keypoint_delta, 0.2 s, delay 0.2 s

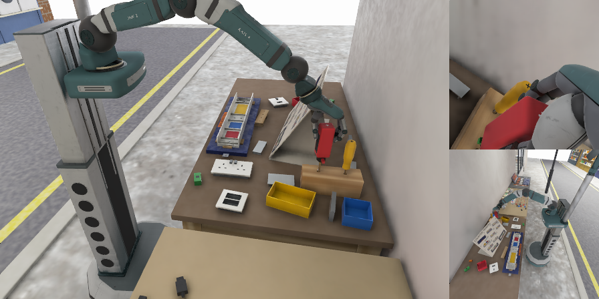R 302 480 812, 1 100 4, 94 0 -35, 36, tips 9 20 124, 24 67 125, 7 74 126. Base. Camera 688, -2 54 84, 100 3 0

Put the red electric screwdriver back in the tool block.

R498519501515500494487499505t509540486i497481493m498477491 B500500500
